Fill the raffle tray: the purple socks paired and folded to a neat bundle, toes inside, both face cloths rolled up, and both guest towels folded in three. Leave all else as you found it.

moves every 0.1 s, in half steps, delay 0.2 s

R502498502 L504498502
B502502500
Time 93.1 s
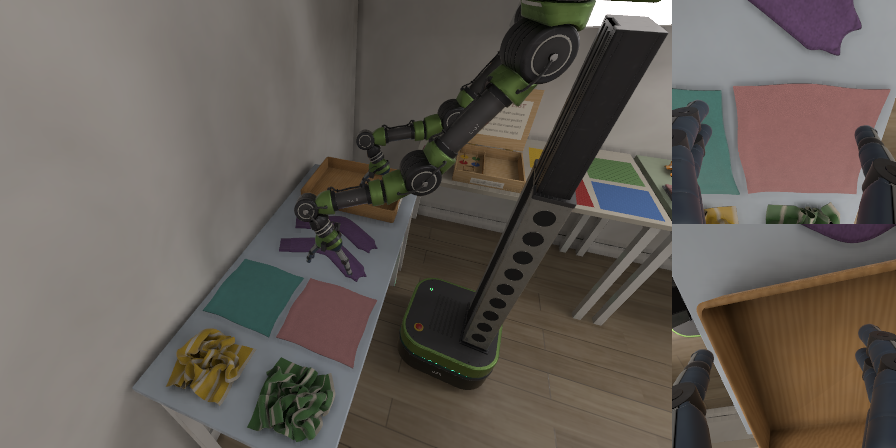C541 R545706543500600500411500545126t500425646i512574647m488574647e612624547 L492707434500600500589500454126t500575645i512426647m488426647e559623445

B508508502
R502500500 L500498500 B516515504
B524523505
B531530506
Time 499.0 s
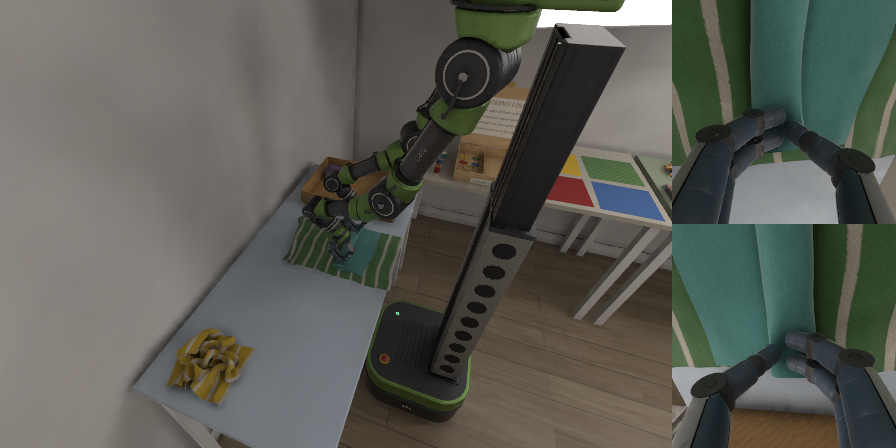C541 R522729506509600496408510537004t500489645i512510647m488509646e577632509 L505729463509599496592490463001t500510645i512491647m488491647e543633423

hold
hold
hold
hold
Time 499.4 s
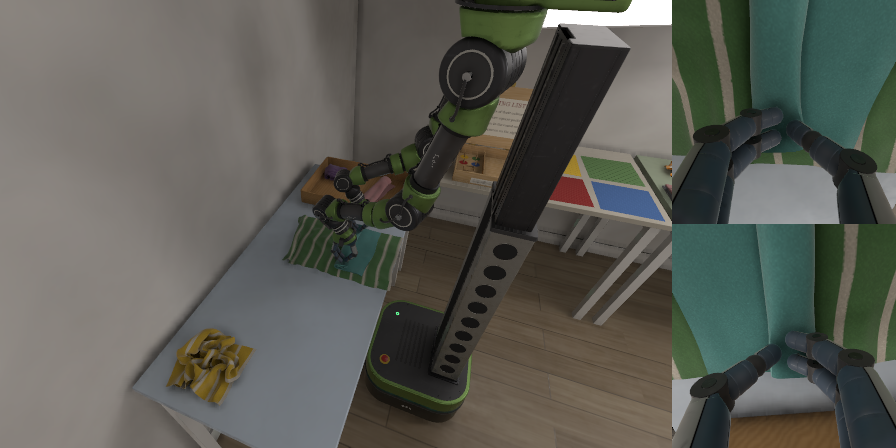C541 R522730506500600500407500537004t500489645i512510647m488510646e582634509 L506730463500600500593500463003t500511646i512490646m488491647e547634420

hold
Rt500499501
L506498497
L506500497
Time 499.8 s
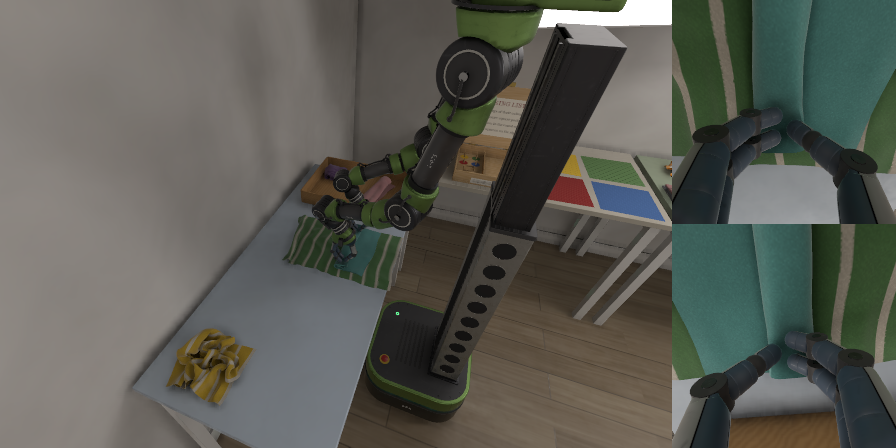C541 R522730506500600500407500537004t500489645i512510647m488510646e583634509 L506730463500600500593500463004t500511646i512490646m488490647e548634420

hold
hold
hold
R502500500506498515500t500495500i500505500m500505500 L500498500506500513500t500506500i500495500m500495500
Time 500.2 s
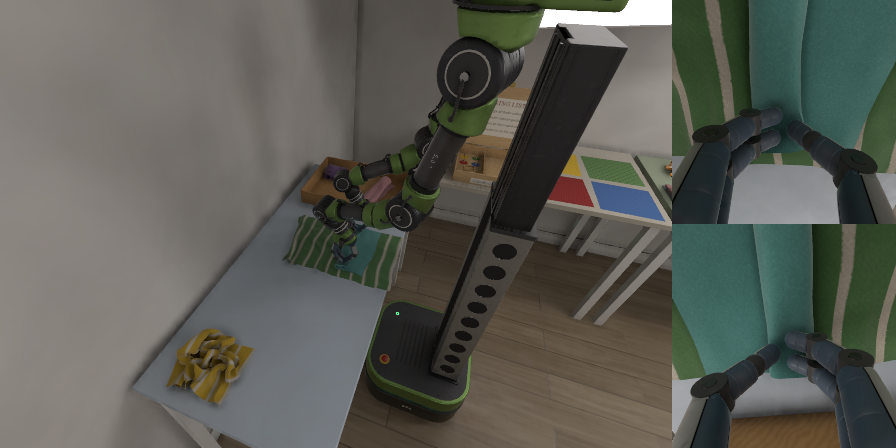C541 R522730506500600500407500537004t500488646i512510647m488510646e582634509 L506730463500600500593500463004t500511646i512490646m488490647e548634419

R502500498511498529500t500485499i500513500m500513500 L498496500511500529500t500516499i500487500m500487500
R504498498514498539500t500480499i500516500m500516500 L500494500514500539500t500521499i500485500m500484500
R504494498517500542500t500482499 L502492498517500542500t500519499
R504492500515500541500t500493500 L502492500517500540500t500506500i500494500
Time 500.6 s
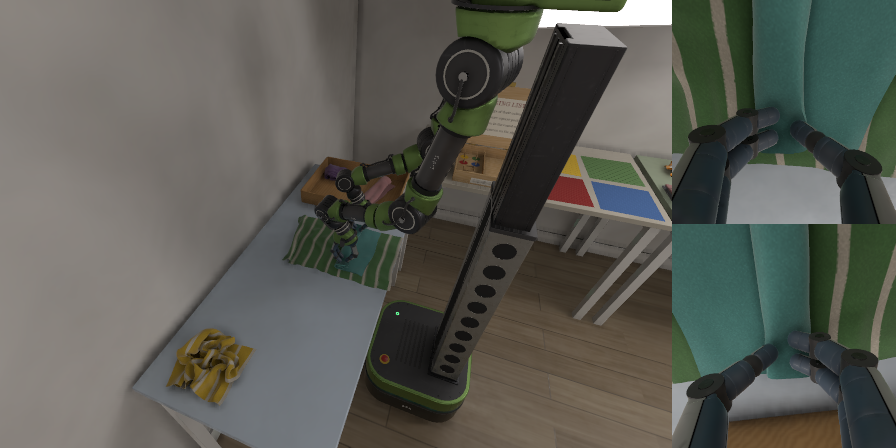C541 R522730506490599504407490536021t500479645i512517647m488517646e591635508 L506730463490599504592510463021t500521645i512482646m488483647e555636414

R502492500514500537500t500501500 L500494500514500537500t500498501
R498494502509500525500t500504500 L498494500509500525500t500495501
R494496503t500504500 L496496500
R492496503 L494498503t500498500
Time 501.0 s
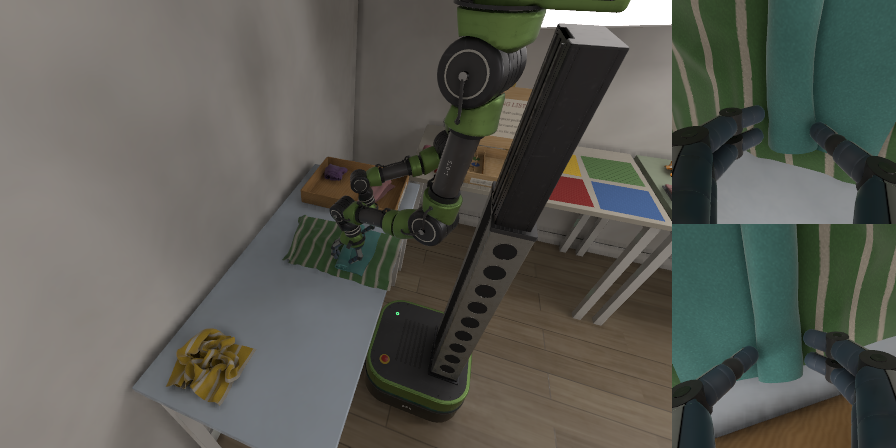C541 R522729506468594513412466534040t500469645i512526647m488526646e604636508 L505729463469594512587534465039t500530645i512474646m488474647e564636406

R494498503 L494498503
R496498500 L494498503500500498500t500499500
R496498500498500496500 L494498501499500494500
R496502500494500483500 L494502503494500483500t500499500
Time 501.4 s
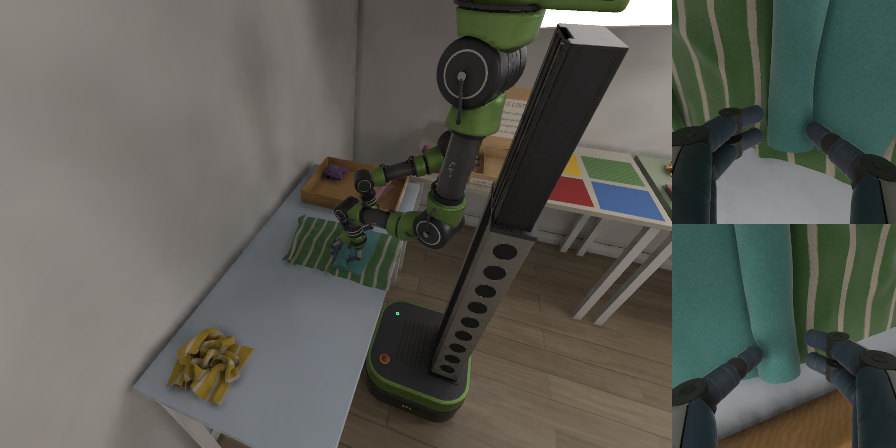C541 R520728507465593514414463534037t500472645i512526647m488527646e604636508 L504728464465593513586537465037t500528646i512474646m488473647e564636405

R492504503488500469500 L494506503489500471500
R490506503486500461500 L493508505486500461500
R491508505483500458500 L490508503483500458500
R492510503483500456500 L492508503483500456500
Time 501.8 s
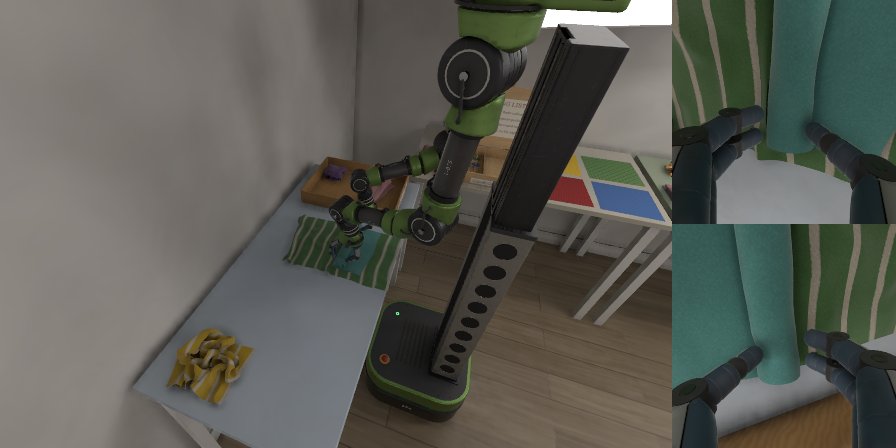C541 R520729507475596510410474535037t500473645i512526647m488527646e594636508 L503729464476597510590526464036t500527646i512474646m488473647e557636412

R494508503483500456500 L494508503483500458500
R496508500483500458500 L496508502483500458500
R498508500485500459500 L496508500484500462500
R500502500489500471500 L498502500488500469500
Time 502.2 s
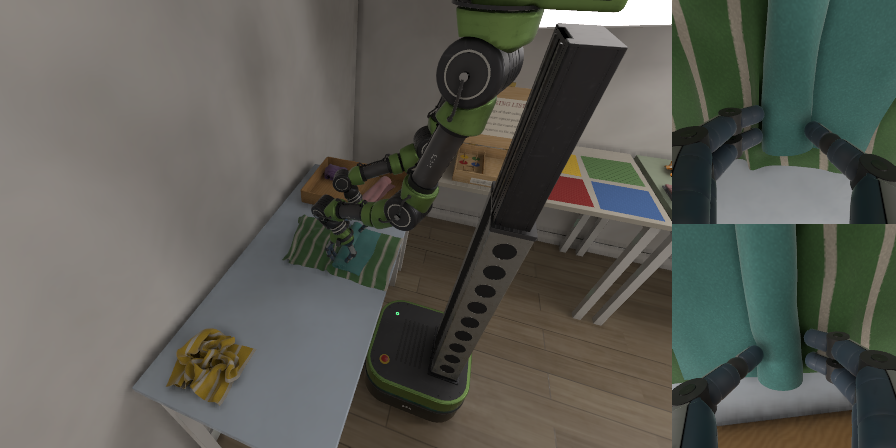C541 R519731507501600499407501536037t500473645i512526647m488527646e574631510 L502731464501600500593499463036t500527646i512474646m488473647e541632425

R502498500494500483500
hold
hold
hold
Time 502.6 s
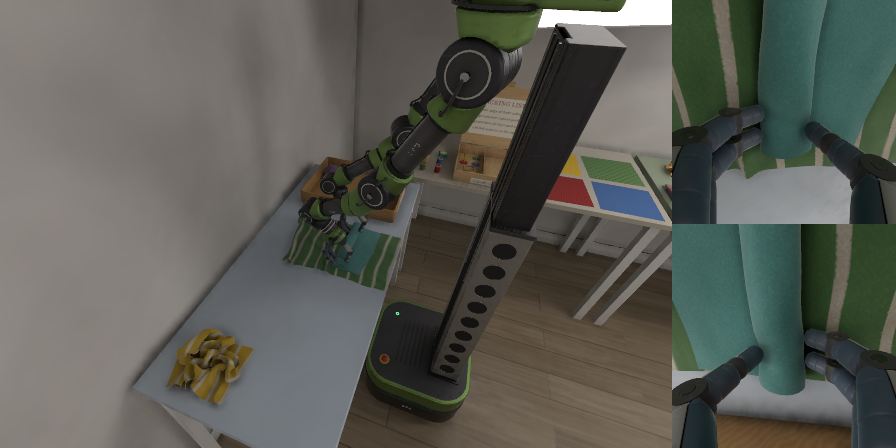C541 R518732508517598493408518536037t500473645i512526647m488527646e559624512 L502732465517598493591481463036t500527646i512474646m488473647e529625433

L504498498
R500498500
hold
L498500500
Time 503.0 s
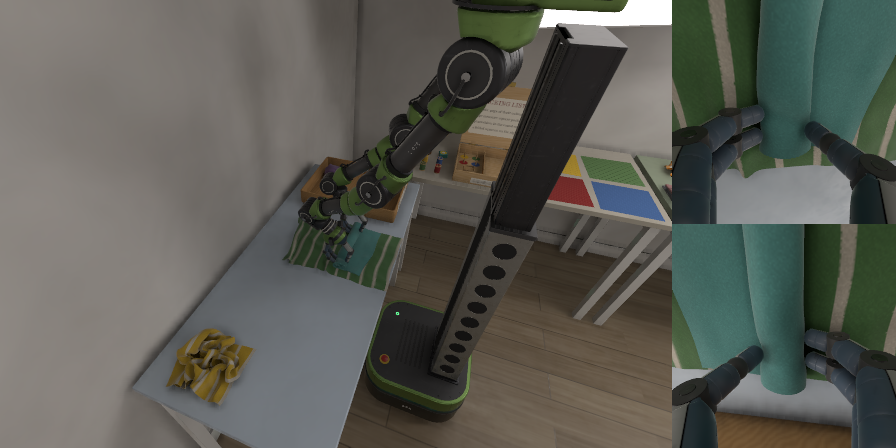C541 R519732507517598493408518536037t500473645i512526647m488527646e558624512 L502732464517598493591481463036t500527646i512474646m488473647e529625433

hold
L500498500
hold
hold
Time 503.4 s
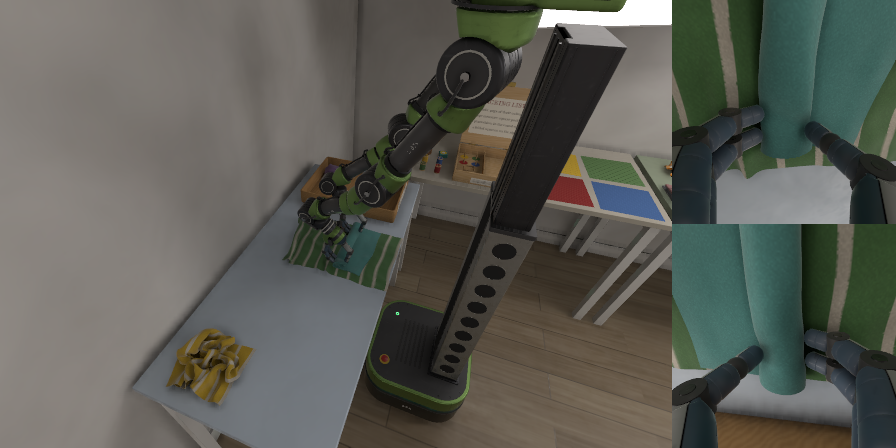C541 R518732508517598493408519536037t500473645i512526647m488527646e558624512 L502732465518598493591481463036t500527646i512474646m488473647e528625434

Lt500501500
hold
R502498500500500502500 L502498498500500502500
R506496497503502508500 L508498497501500508500
R514494496506502513500 L515496494504500514500
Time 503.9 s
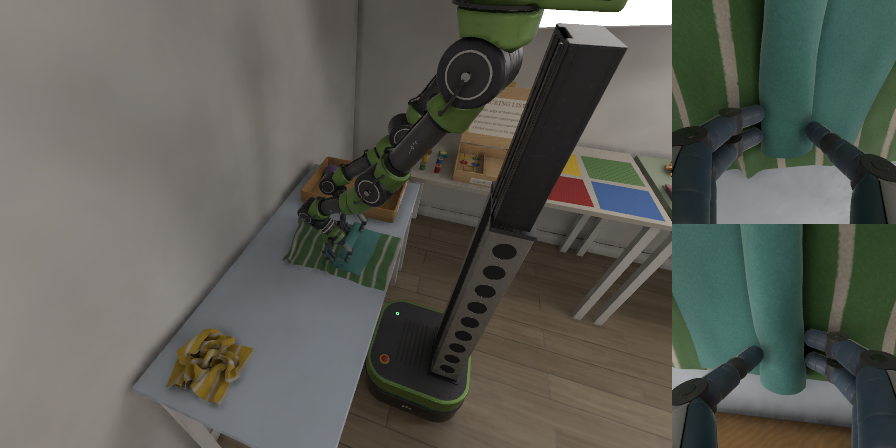C541 R518732507517598493408518536037t500473645i512526647m488527646e558624512 L501732465517598493591481463037t500528646i512474646m488473647e528625434

R521492494506502517500 L521492492506500517500t500499500
R523490493506500517500 L523490489506500517500
R521490492506500513500 L523490491506500513500
R519490492 L519492492503500510500
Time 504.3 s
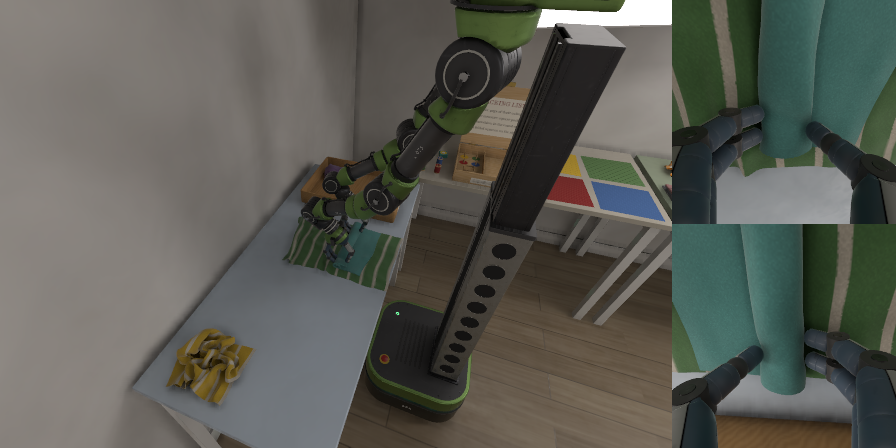C541 R520731507510599496408511537037t500473645i512526647m488527646e572631510 L503731464510599495592489463037t500528646i512474646m488473647e539631426

R517490492 L517492492502500504500
R519490494500500498500 L517490492500500498500
R521490494497500494500 L521490492497500494500
R523490491497500492500 L523488491497500490500
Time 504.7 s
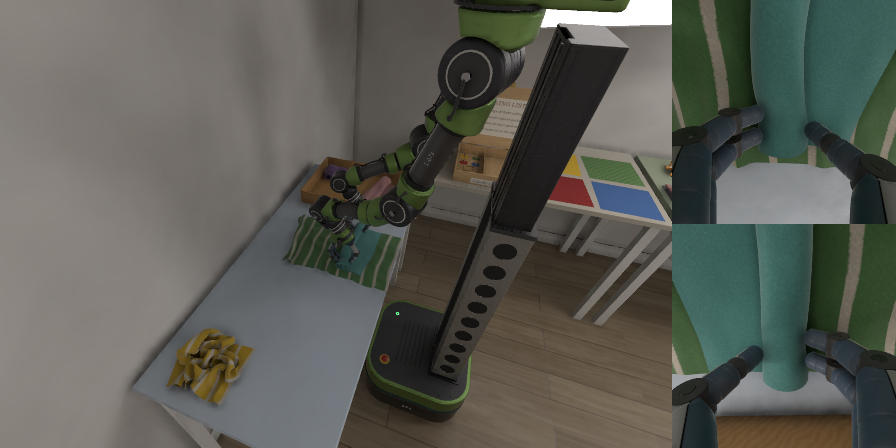C541 R523730506506600498407506537037t500473645i512526647m488527646e579633509 L506730462505600497593494463036t500528646i512474646m488473647e545633421

R525488491497500490500 L525490491497498490500
R525490489497500492500 L525490491
R525492489498502496500 L525492489500498498500
R523494491498504500500 L523492491502498502500
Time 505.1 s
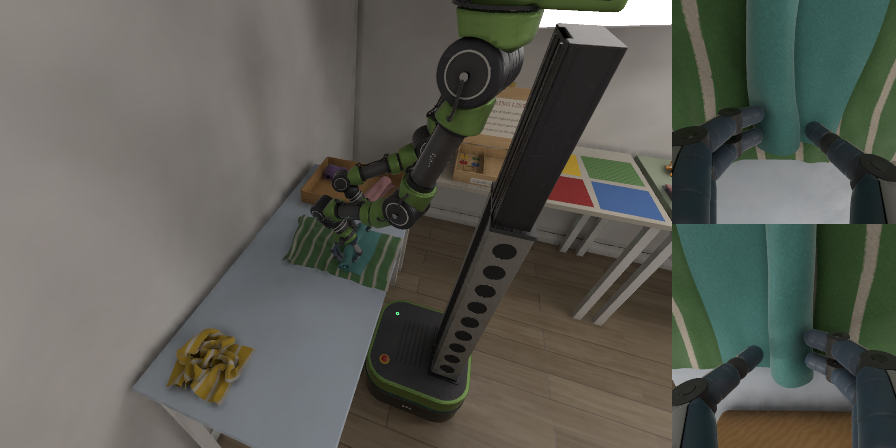C541 R527728504510599496408511537037t500473645i512527647m488527646e581633509 L510728461510599496592489464036t500527646i512474646m488473647e547634420

R517496494 L519496492
R512496497500502502500
hold
hold
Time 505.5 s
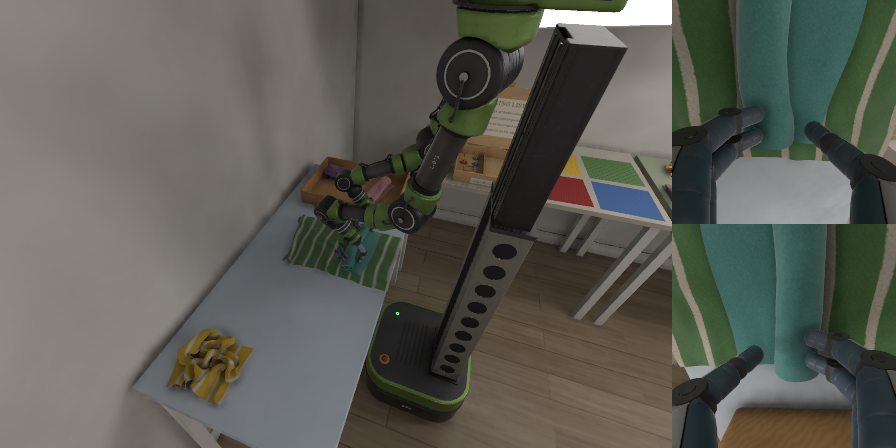C541 R530727503510599495408511538037t500473645i512527647m488527646e585634509 L513727460510599497593490464036t500527646i512474646m488473647e550635417

hold
hold
R504500498500498502500 L506498497
R509502495500496502500 L512498497
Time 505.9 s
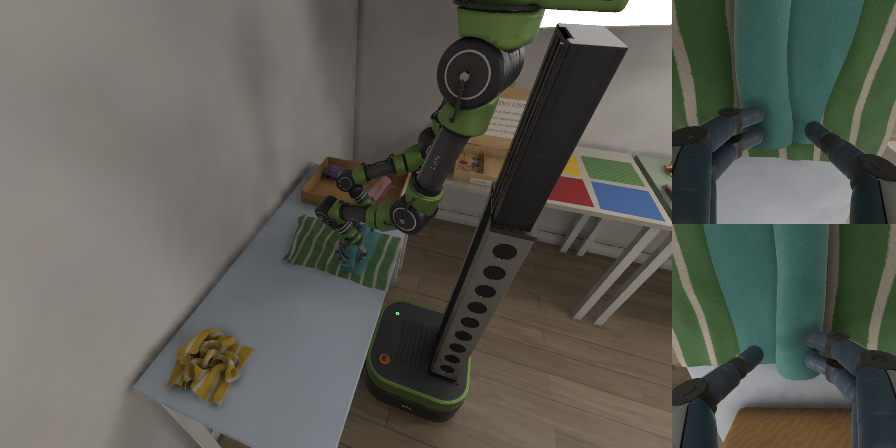C541 R530727503510599495408511539037t500473645i512527647m488527646e586634509 L514727460510599497593490464036t500527646i512474646m488473647e550635417

R513500492 L516498496
R515500494 L514498496500500502500
L510498497
hold
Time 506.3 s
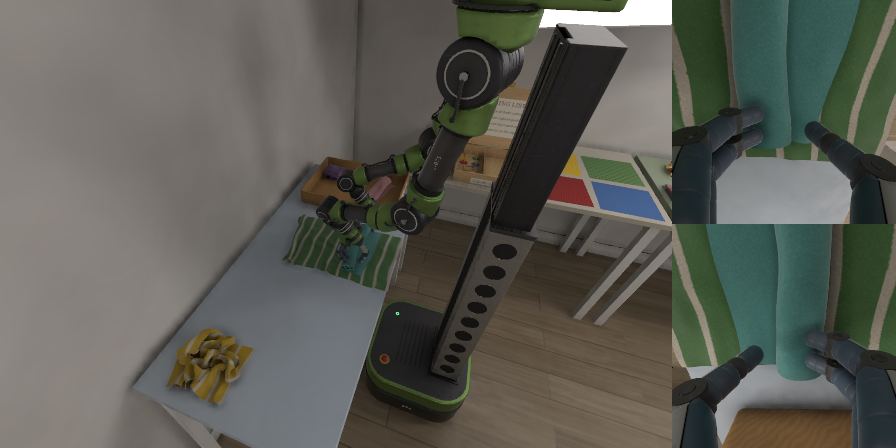C541 R531727502509599496408510537037t500473645i512527647m488527646e588635508 L515727459510599497593490464036t500527646i512474646m488473647e552635416

R502498498
hold
hold
hold
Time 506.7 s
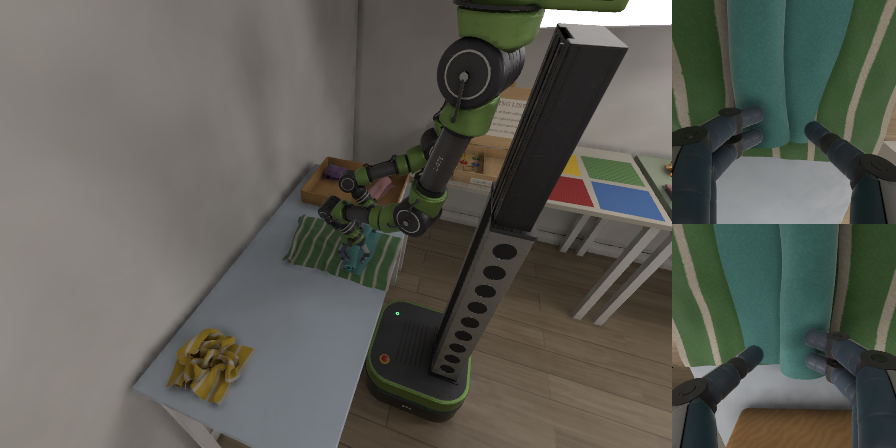C541 R532727502509599496408510537037t500473645i512527647m488527646e588635508 L516727459509600497593490464036t500527646i512474646m488473647e553635415

hold
hold
R504500500 L504500500
hold
hold
Lm500501500
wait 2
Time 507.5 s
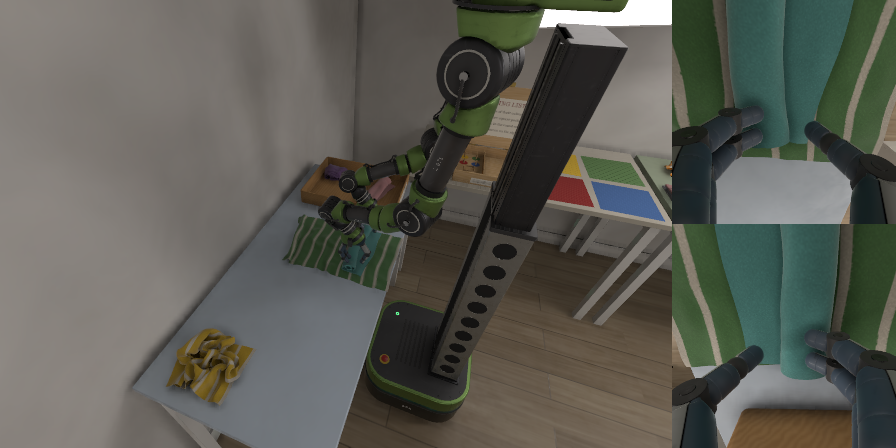C541 R533727502509599496408510537037t500473645i512527647m488527646e589635508 L516727459509600497593490464036t500527646i512474646m488474647e553635415

R500498500502500502500t500504500i500495500m500496500 L500498500t500495500i500505500m500505500
R498498500 L496500500
R496498502t500504500i500495500m500496500 L494500501t500495500m500505500
R496498502t500504500i500495500m500496500 L494500501t500495500i500505500m500505500
R494498503t500504500i500495500m500496500 L496498500t500495500m500505500
Rt500504500i500495500m500496500 L496498500500502500500t500495500i500504500m500505500
